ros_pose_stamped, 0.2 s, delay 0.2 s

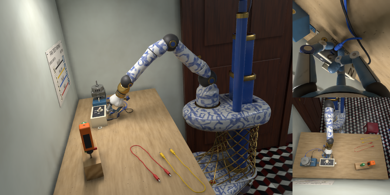R 683 -15 30, 52 -19 -83, -8 96 -27, 18, tips 0 -30 141, -18 -10 95, -1 0 141. Base. Camera 600 1304 664, -11 -92 -39, -98 16 -10
pose: {position: {x: 0.6828, y: -0.0145, z: 0.0299}, orientation: {x: -0.077, y: 0.954, z: -0.123, w: 0.261}}
gripper: {position: 0.0179}
thumb: {thumb_x: 0.0000, thumb_y: -0.0300, thumb_z: 0.1409}
index: {index_x: -0.0178, index_y: -0.0100, index_z: 0.0950}
middle: {middle_x: -0.0006, middle_y: -0.0001, middle_z: 0.1406}
base: {forward: 0.0000, left: 0.0000, turn_left: 0.000}

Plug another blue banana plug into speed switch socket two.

pose: {position: {x: 0.6830, y: -0.0146, z: 0.0300}, orientation: {x: -0.077, y: 0.954, z: -0.123, w: 0.261}}
gripper: {position: 0.0218}
thumb: {thumb_x: 0.0000, thumb_y: -0.0295, thumb_z: 0.1416}
index: {index_x: -0.0178, index_y: -0.0099, index_z: 0.0956}
middle: {middle_x: 0.0064, middle_y: -0.0021, middle_z: 0.1356}
base: {forward: -0.0001, left: 0.0000, turn_left: 0.000}
